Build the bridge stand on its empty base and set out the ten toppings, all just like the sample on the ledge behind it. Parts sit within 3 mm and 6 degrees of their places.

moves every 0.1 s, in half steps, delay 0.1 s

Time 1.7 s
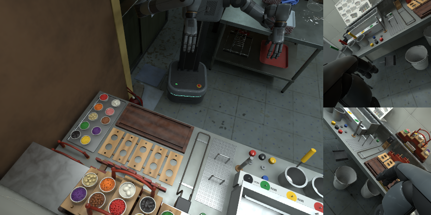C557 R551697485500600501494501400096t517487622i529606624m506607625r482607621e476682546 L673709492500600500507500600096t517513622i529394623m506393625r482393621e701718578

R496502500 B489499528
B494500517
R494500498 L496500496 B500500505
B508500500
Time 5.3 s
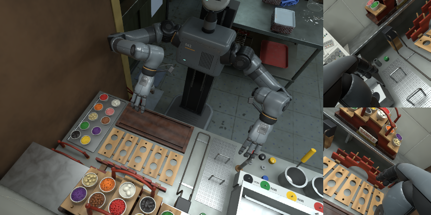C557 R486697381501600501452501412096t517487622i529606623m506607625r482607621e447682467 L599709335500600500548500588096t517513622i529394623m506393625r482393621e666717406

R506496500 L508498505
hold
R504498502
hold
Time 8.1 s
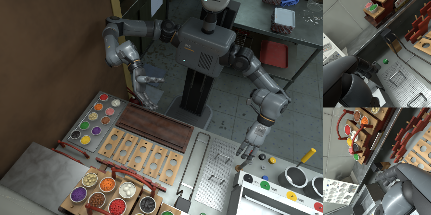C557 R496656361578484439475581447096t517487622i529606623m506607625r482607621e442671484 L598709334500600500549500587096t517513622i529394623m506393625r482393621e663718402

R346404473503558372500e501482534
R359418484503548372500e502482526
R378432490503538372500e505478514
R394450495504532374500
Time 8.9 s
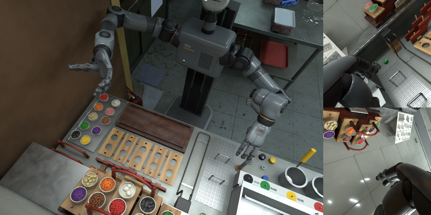C557 R438631355445468423574524437096t517487622i529606623m506607625r482607621e444662493 L598709334500600500549500587096t517513622i529394623m506393625r482393621e663718402

R431534510501526388500
R445542514503526394500
R459548515502526400500e506482504
R468552517502526406500e506482504
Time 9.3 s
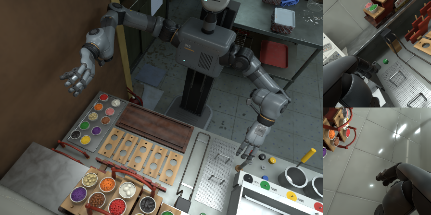C557 R422641358427525436556467424096t517487622i529606623m506607625r482607621e445659494 L598709334500600500549500587096t517513622i529394623m506393625r482393621e663718402

R478552518503526412500e506484504
R486552519503524420500e506486504
R493548517504524428500e506486504
R499544518505524436500e504490502
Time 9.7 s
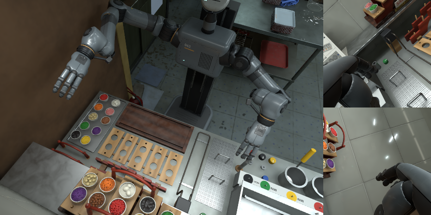C557 R418654363447568449511446416096t517487622i529606623m506607625r482607621e446655495 L598709334500600500549500587096t517513622i529394623m506393625r482393621e663718402

R503540516505522444500e504490502
R505534514504518452500e504490502
R505526512503514460500e504492502
R505520512504512470500e504492502
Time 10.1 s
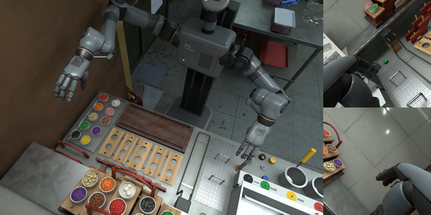C557 R420663366472586458476451416096t517487622i529606623m506607625r482607621e447653496 L598709334500600500549500587096t517513622i529394623m506393625r482393621e663718402

R505516510504510478500
R504508504501506486500
R502506502
R500502500500502498500
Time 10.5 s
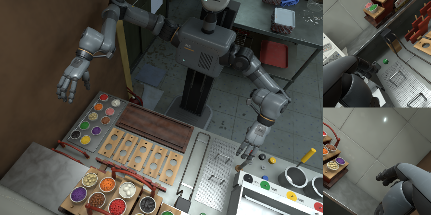C557 R421666368483590461464457417096t517487622i529606623m506607625r482607621e447652496 L598709334500600500549500587096t517513622i529394623m506393625r482393621e663718402

hold
hold
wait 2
L497498494498502500500
L492498481492504499500
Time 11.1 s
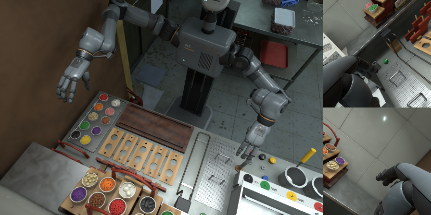C557 R421666368483590461463457417096t517487622i529606623m506607625r482607621e447652496 L598709334500600500549500587096t517513622i529394623m506393625r482393621e663718402

L485496469486506499500e485506487
L477494458480508496500e478510480
L470490445474512496500e472508476
L461486435468516493500e468506473
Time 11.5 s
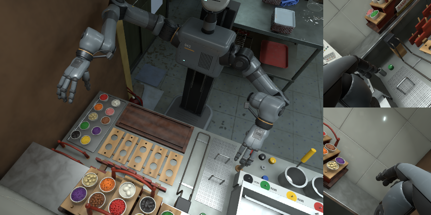C557 R421666368483590461463457417096t517487622i529606623m506607625r482607621e447652496 L594708326501599488554509584096t517513622i529394623m506393625r482393621e660718399

L454480428461518489500e462504469
L444474423455520482500e459502465
L432466420448522476500e451500460
L420454421440526469500e445498459
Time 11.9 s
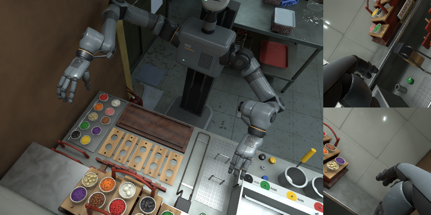C557 R421666368483590461463457417096t517487622i529606623m506607625r482607621e447652496 L583703309508591459567525570096t517513622i529394623m506393625r482393621e652719392

L406440428433528462500e439494457
L389426439424530454500e435486457
L369408455414534445500e429478456
L347388477405536436500e425470458
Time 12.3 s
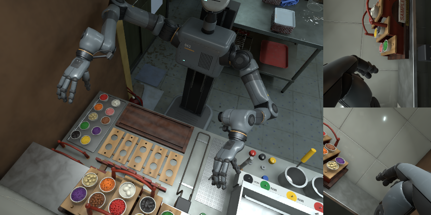C557 R421666368483590461463457417096t517487622i529606623m506607625r482607621e447652496 L562687292518554418588528538096t517513622i529394623m506393625r482393621e639716382

L327372510395536429500e421462459
R500500502 L309360549384538424500
L296360590374538419500
L293376627368536419500
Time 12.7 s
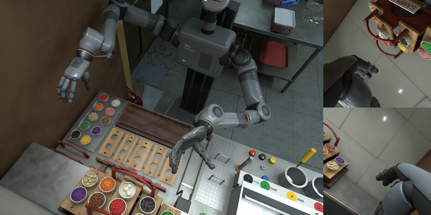C557 R421666368483591461463457417096t517487622i529606623m506607625r482607621e447652496 L523656297500471404599490503096t517513622i529394623m506393625r482393621e622707373

L296404660364536417500
L309444677361534414500
L329490681358532416500
L352536666360528416500
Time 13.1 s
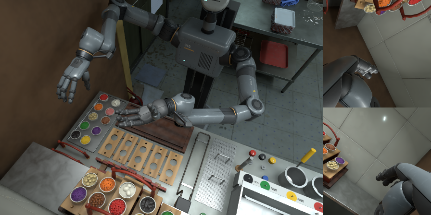C557 R421666368483590461463457417096t517487622i529606623m506607625r482607621e447652496 L474638339439422487574438526096t517513622i529394623m506393625r482393621e602687368

L378574638362524416500
L412600597366522417500
L446612552375518415500
L477608506384514418500
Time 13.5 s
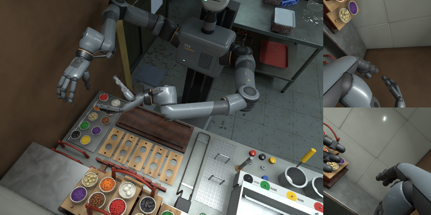C557 R421666368483590461463457417096t517487622i529606623m506607625r482607621e447652496 L453657363413482545548449572096t517513622i529394623m506393625r482393621e594673370

L504590470394508423500
L525568442406504428500
L540542425417500433500
L549520420429496438500
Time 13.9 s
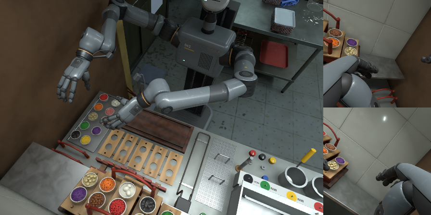C557 R421666368483590461463457417096t517487622i529606623m506607625r482607621e447652496 L455678354428562533536492593096t517513622i529394623m506393625r482393621e587657375

L552500424440492445500
L552486434452490454500
L545480445463492465500
L533482461474492476500
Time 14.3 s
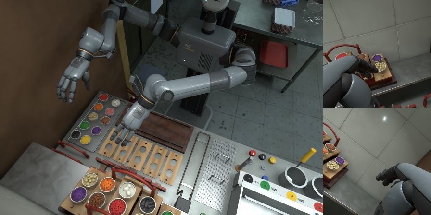C557 R421666368483590461463457417096t517487622i529606623m506607625r482607621e447652496 L468678336457590496532519593096t517513622i529394623m506393625r482393621e584646382

L522488478485494485500
L509494489493498491500
L502498498498500498500
hold
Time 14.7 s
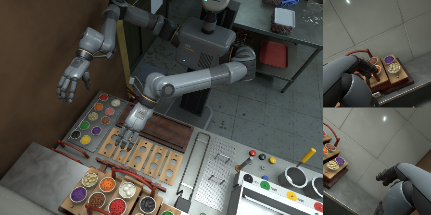C557 R421666368483590461463457417096t517487622i529606623m506607625r482607621e447652496 L472676331467593486532525591096t517513622i529394623m506393625r482393621e583643384

hold
hold
R500502500 L498502500e498508496
R500510500e500510500 L498510500e498516496
R500524500e500522500 L500524500e500524500
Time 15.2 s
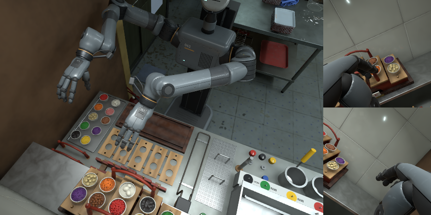C557 R421666368483590461463457417096t517487622i529606623m506607625r482607621e447652496 L472676331467593486532525591096t517513622i529394623m506393625r482393621e583644384

R500534500e500534498 L500534500e500534500
R500540500e500540500 L500540500e500540500
R500550500e500544500 L502550500e502542498
R500550500e500544500 L500552500e502544498
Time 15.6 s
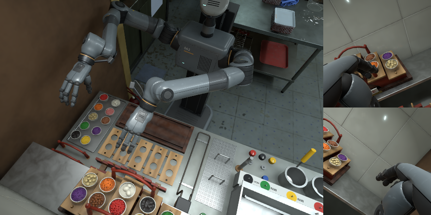C557 R421674368483591461463458417096t517487622i529606623m506607625r482607621e447659496 L472684331467593486532525591096t517513622i529394623m506393625r482393621e583651383

R500546500e500544500 L500546500e500544498
R502540500e500542500 L500540500e500542500
R502542500e500542500 L502540500e500542500
R500542500e500542500 L502540500e500542500
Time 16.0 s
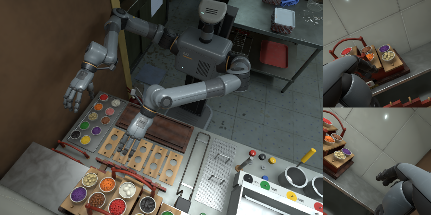C557 R421685368483590461463457417096t517487622i529606623m506607625r482607621e447671496 L472695331467593486532525591096t517513622i529394623m506393625r482393621e583662383

R500542500e500542500 L500542500e500542500
R500538500e500542500 L500540500e500540500
R500538500e500540500 L500540500e500540500
R502538502e500538500 L500538502e500540500
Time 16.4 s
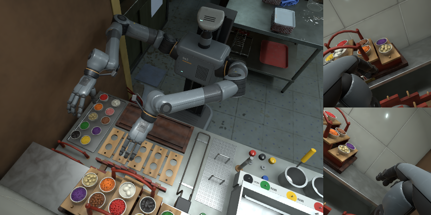C557 R421693368483590461463457417096t517487622i529606623m506607625r482607621e447678496 L472703331467593486532525591096t517513622i529394623m506393625r482393621e583669383

R502538500e500540500 L500538502e500540500
R500540500e500540500 L500540500e500540500
R500540500e500540500 L500538500e500540500
R500540500e500540500 L500540500e500540500
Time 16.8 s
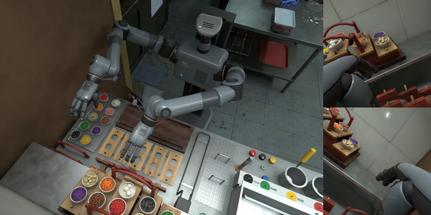C557 R421702368483590461463457417096t517487622i529606623m506607625r482607621e447686496 L472712332467593486532525591096t517513622i529394623m506393625r482393621e583678383

R500538500e500538500 L502538500e500538500
R500538500e500538500 L502538500e500538500
R502536500e500538500 L500536500e500538502
R502534500e500538498 L500534500e498540502
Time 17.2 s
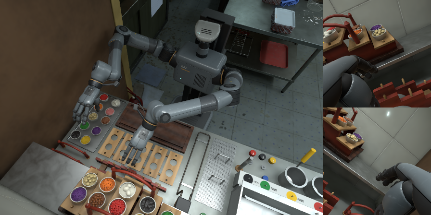C557 R421710368483590461463457417096t517487622i529606623m506607625r482607621e447695496 L472720332467593486532525591096t517513622i529394623m506393625r482393621e583686383

R500526500e502536498 L500524500e498536502
R500514502e500522498 L500514500e500522502
Le500508500
hold
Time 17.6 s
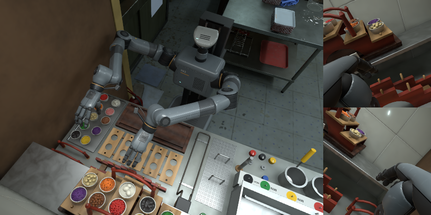C557 R421716368483591461463458417096t517487622i529606623m506607625r482607621e447702496 L472726331467593486532525591096t517513622i529394623m506393625r482393621e583694383

R500502500
hold
hold
R502500498500498500500t500504501i500496501m500496500r500496500 L494512481t500496501i500504501m500504500r500504500
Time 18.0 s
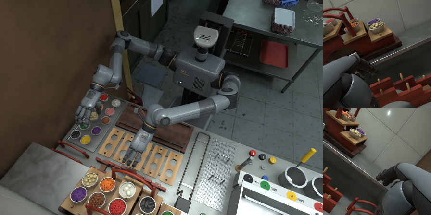C557 R421716368483591461463457417096t517487622i529606623m506607625r482607621e447702496 L472726331467593486532525591096t517513622i529394623m506393625r482393621e583694383

R502500496t500509502i499491501m500490500r501490500 L485524461t500491502i499509501m500510500r501510500
Rt500510501i499489501m500488500r501488500 L475536440t500490501i499511501m500512500r501512500
Rt500512501i499488500m500488500r501488500 L470540431t500488501i499512500m500512500r501512500
Rt500512500i499488500m500488500r501488500 L476544446t500488500i499512500m500512500r501512500
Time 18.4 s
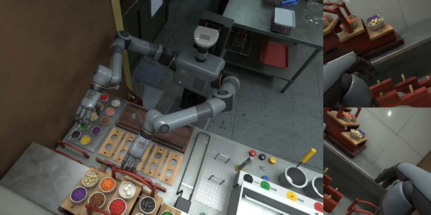C557 R421716368483591461464457417086t517495624i528597625m506598625r483598621e447702496 L469730324467593487532525591086t517505624i528403625m506402625r483402621e577700383

Rt500511500i499489500m500488500r501488500 L487540467t500489500i499511500m500512500r501512500
Rt500511500i499488500m500488500r501488500 L495524484t500489500i499512500m500512500r501512500
R502500500t500511500i499488500m500488500r501488500 Lt500489500i499512500m500512500r501512500
Rt500510500i499489500m500488500r501489500 Lt500490500i499511500m500512500r501511500
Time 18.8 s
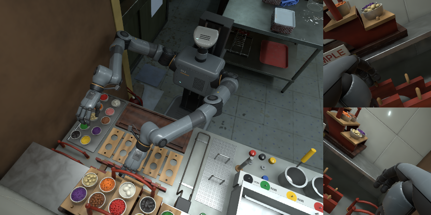C557 R421716368483591461464458417058t517509624i527582625m506583625r484583621e447702496 L465738315467593487532524591057t517491624i527418625m506417625r484417621e569709383

Rt500509500i500495500m500495500r500495500 Lt500491500i500505500m500505500r500505500
Rt500503500i500499500r500496500 Lt500502500r500504500
Rt500508499i499493499m500497499 Lt500492498i499507498m500503499
Rt500501500i500498500m500497500 Lt500499500i500502500m500502500
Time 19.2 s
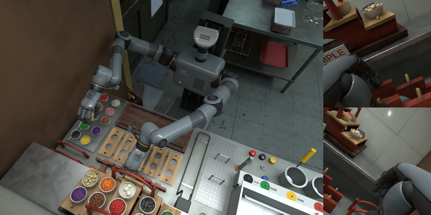C557 R421716368483591461464458417038t517519624i526573625m506574625r485573621e447702495 L465738315467593486532525591040t517483624i526427625m506426625r485427621e569709383

Rt500505499i500497500m500498500 Lt500493499i500504500m500502500
Rt501518496i499491498m500495499 Lt501481496i499509498m500506499
Rt499500500i500501500m500499500 Lt500499500i500498500m500501500
Rm500501500 Lm500499500
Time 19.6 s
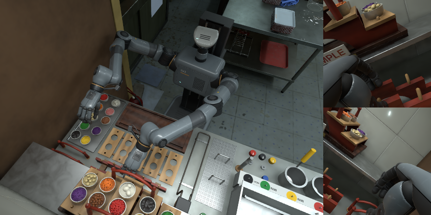C557 R421716368483591461464457417026t517527623i525567624m506571624r485571621e447702495 L465738315467593486532525591026t517473623i525433624m506429624r485428621e569709383

Rt499490502 Lt499510502
hold
hold
hold
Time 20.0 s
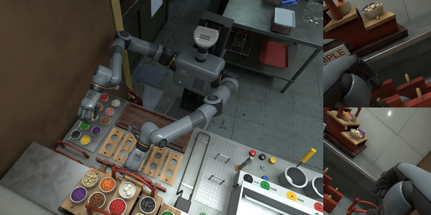C557 R421716368483591461464457417032t516522624i526571625m506571624r485571621e447702495 L465738315467593486532525591033t517478623i526429624m506429624r485428621e569709383

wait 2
L498516504t500495500i500504500m500504500r500505500
L495532508500502498500
L498542506t500495500i500504500m500504500r500505500
L500540502t500496500i500504500m500505500r500505500
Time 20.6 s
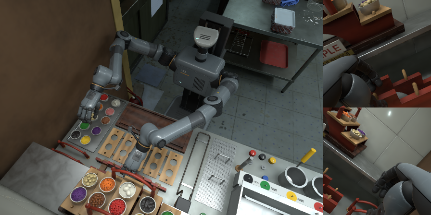C557 R421716368483591461464457417032t516522624i526571625m506571624r485571621e447702495 L465743316467594487533524591025t517474623i525432624m506432624r486433621e569709383

L500532500t500496500i500504500r500505500
L502520500i500504500m500505500r500505500
L500510502t500496500i500504500m500505500r500506500
Lt500496500i500504500m500505500r500505500
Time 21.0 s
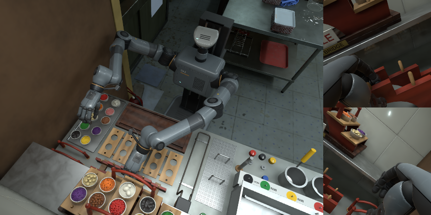C557 R421717368483591461464457417032t516522624i526571625m506571624r485571621e447702495 L465749317467594487533524591016t517470624i525436625m506437624r486439621e570711382

L500500500t500496500i500504500m500505500r501506500
Lt500501500i500505500m500505500r500501499
Li500505500m500505500r500500499
Li500505500m500499500
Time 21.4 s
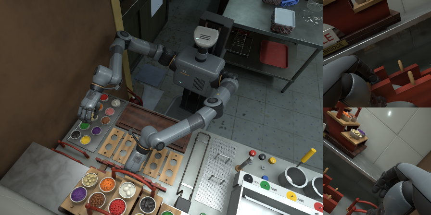C557 R421716368483591461464457417032t516522624i526571625m506571624r485571621e447702495 L465749317467594487533525591011t517470624i525442625m506443625r486442621e570711382

Li500505500
Lt500495499i500502499m500502499
Lt501488497i500505498m500505499r500501500
L500498500t502481494i499508496m500507498r500502499
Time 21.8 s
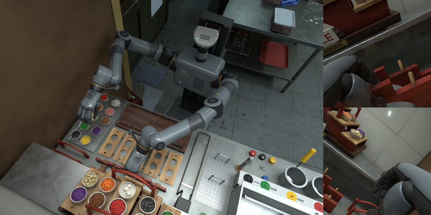C557 R421716368483591461464457417032t516522624i526571625m506571624r485571621e447702495 L465749317467594487533524591010t517470624i524444625m506443625r486441621e570711382

L500490500t502480494i499510496
L500478500i499511496m500507497
L500462500
L502454500
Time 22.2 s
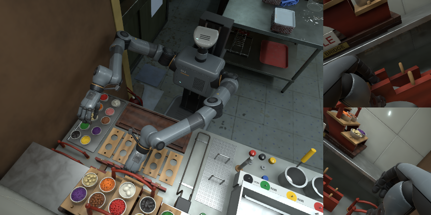C557 R421717368483591461464458417032t516522624i526571625m506571624r485571621e447702496 L464747316467594487533524591007t516468623i524444625m506444625r486442620e570711382

L502468500
hold
L500498502
hold
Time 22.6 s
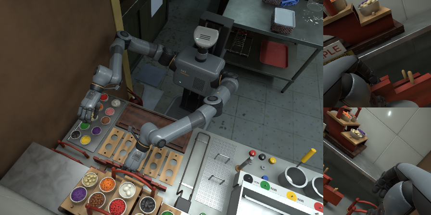C557 R421717368483591461464458417032t516522624i526571625m506571624r485571621e447702495 L465741316467594487533524591007t516468624i524445625m506444625r486442620e569709383

L502496504
L512490525
L522482550
L534482575
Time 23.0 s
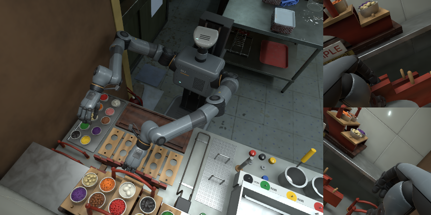C557 R421717367483591461464458417032t516522624i526571625m506571624r485571621e447702496 L466740320467594487533525591007t516468624i524445625m506444625r486442620e572707382

L540490594502500498500
L544494600
L544496600e553446512
L542494600504502496500e547452518
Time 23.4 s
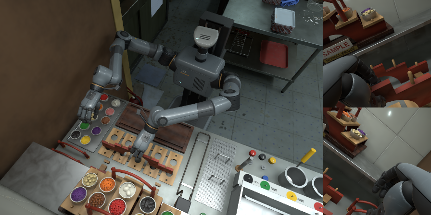C557 R421717368483591461464458417032t516522624i526571625m506571624r485571621e447702495 L475738340467594487533525591007t516468624i524445625m506444625r486442620e586694382

L542494602
L544494602
L542494600504500496500
L542494600
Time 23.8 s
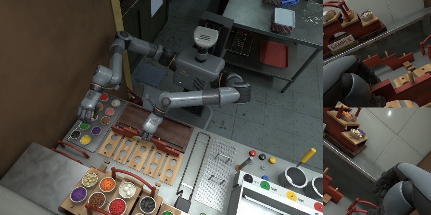C557 R421717368483591461464458417032t516522624i526571625m506571624r485571621e447702495 L484738362468594488534523591007t516468624i524445625m506444625r486442620e596685386

L542494602504502496500
L542494602t503481494r500500501e524468524
L542492602e520468528
L542492602502502498500e516472525
